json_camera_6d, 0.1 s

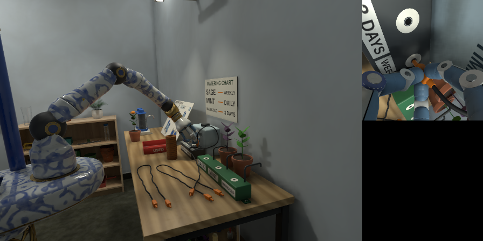R 79 112 1081, 62 78 -10, 70 -60 -38, 6, tips 0 -7 143, 12 5 145, -12 5 145. Base. Camera 384, -5 -98 -17
{"arm": {"position": [0.079, 0.112, 1.081], "rotation": [0.351, -0.164, 0.922, 0.705, -0.602, -0.375], "gripper": 0.006, "thumb": [0.000, -0.007, 0.143], "index": [0.012, 0.005, 0.145], "middle": [-0.012, 0.005, 0.145]}, "base": [0.000, 0.000, 0.000]}

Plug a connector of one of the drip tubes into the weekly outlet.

{"arm": {"position": [0.079, 0.115, 1.082], "rotation": [0.351, -0.164, 0.922, 0.705, -0.602, -0.375], "gripper": 0.013, "thumb": [0.000, -0.001, 0.139], "index": [-0.021, -0.005, 0.120], "middle": [0.021, -0.004, 0.121]}, "base": [0.000, 0.000, 0.000]}
